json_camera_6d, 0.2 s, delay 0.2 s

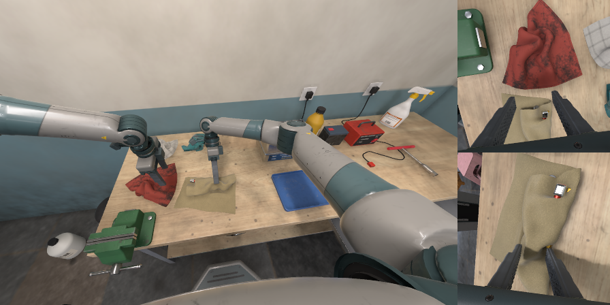R -62 125 739, 7 95 32, -13 -31 94, 46. L -273 92 636, -1 60 80, -14 -80 59, 69. Base. Head -8 48. Camera 1578, 0 -66 -75
{"right": {"position": [-0.062, 0.125, 0.739], "rotation": [-0.989, 0.109, -0.100, -0.129, -0.307, 0.943], "gripper": 0.046}, "left": {"position": [-0.273, 0.092, 0.636], "rotation": [-0.990, 0.109, -0.093, -0.143, -0.796, 0.588], "gripper": 0.069}, "base": [0.000, 0.000, 0.000], "head": [-0.140, 0.839]}

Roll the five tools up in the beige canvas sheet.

{"right": {"position": [-0.063, 0.106, 0.733], "rotation": [-0.989, 0.110, -0.100, -0.129, -0.307, 0.943], "gripper": 0.046}, "left": {"position": [-0.273, 0.092, 0.636], "rotation": [-0.990, 0.109, -0.093, -0.143, -0.796, 0.588], "gripper": 0.069}, "base": [0.000, 0.000, 0.000], "head": [-0.140, 0.839]}
